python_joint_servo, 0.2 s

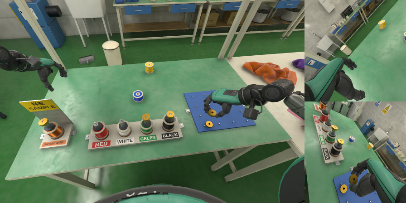R joints -25 59 18 126 71 -60 -18, 367 -300 121, 0 0 -100, 79 61 0, 24, tips 15 27 124, 24 66 125, 6 66 126, -9 41 57, -21 40 52. L joints 46 54 -36 84 65 -62 -2, 585 343 169, 1 0 -100, -96 29 -1, 74, tips 15 -2 125, 23 -91 125, 7 -91 125, -10 -40 66, -22 -39 59. Torso joints 338. Base. Head -8 49. Camera 95 -10 569, 62 -9 -78, -13 -99 1
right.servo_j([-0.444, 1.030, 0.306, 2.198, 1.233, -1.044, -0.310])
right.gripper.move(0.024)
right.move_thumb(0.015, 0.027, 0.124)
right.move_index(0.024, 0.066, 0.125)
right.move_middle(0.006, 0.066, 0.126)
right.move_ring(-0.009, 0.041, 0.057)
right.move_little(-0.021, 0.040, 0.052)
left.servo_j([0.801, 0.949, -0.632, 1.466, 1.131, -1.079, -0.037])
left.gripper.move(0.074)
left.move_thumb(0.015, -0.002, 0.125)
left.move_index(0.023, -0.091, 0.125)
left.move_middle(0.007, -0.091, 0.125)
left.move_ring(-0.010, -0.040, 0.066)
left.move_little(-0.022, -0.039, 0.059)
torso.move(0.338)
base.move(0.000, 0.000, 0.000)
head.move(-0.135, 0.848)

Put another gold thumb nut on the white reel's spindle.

right.servo_j([-0.265, 1.111, 0.121, 2.211, 1.318, -1.052, -0.363])
right.gripper.move(0.009)
right.move_thumb(0.016, 0.045, 0.119)
right.move_index(0.023, 0.057, 0.123)
right.move_middle(0.005, 0.057, 0.122)
right.move_little(-0.021, 0.040, 0.051)
left.servo_j([0.801, 0.950, -0.631, 1.466, 1.132, -1.078, -0.038])
left.move_little(-0.021, -0.039, 0.059)
head.move(-0.137, 0.846)
